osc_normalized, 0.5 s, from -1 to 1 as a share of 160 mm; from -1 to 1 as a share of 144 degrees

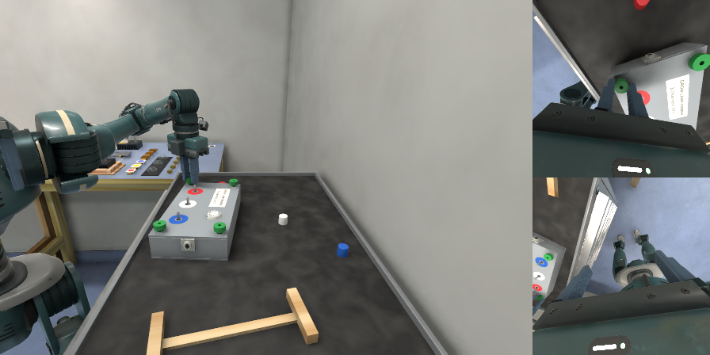R 284 52 1300, 0 0 -100, 0 -100 0, 110. L 118 471 1163, 0 1 -100, 98 21 0, 23. Base. Camera 778 105 1457, -65 66 -37, 70 71 3

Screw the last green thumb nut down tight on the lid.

[0.000, 0.000, 0.000, 0.000, 0.000, 0.000, -1.00, 0.000, 0.000, 0.000, 0.000, 0.000, -0.001, 0.31, 0.000, 0.000, 0.000]
